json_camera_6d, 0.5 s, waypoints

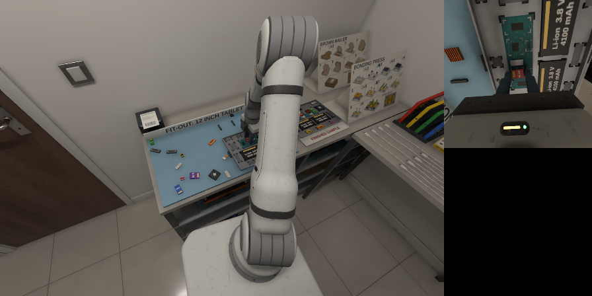R 131 -49 885, 0 62 78, 42 71 -57, 30. Base. Head -17 52. Camera 697, 0 -62 -78
{"arm": {"position": [0.131, -0.049, 0.885], "rotation": [0.909, -0.326, 0.260, 0.417, 0.711, -0.566], "gripper": 0.030}, "base": [0.000, 0.000, 0.000], "head": [-0.299, 0.899]}

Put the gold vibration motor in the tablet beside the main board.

{"arm": {"position": [0.077, -0.052, 0.856], "rotation": [0.909, -0.326, 0.259, 0.417, 0.712, -0.565], "gripper": 0.033}, "base": [-0.001, 0.000, 0.000], "head": [-0.299, 0.899]}
